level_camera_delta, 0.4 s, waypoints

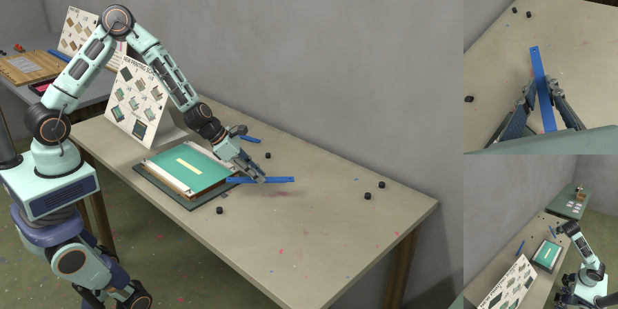R 58 785 1152, 65 76 -2, -4 0 -100, 23. Base. Camera 879, -2 52 85, 100 4 0

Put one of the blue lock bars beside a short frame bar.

R409491532499443500477 B500500500
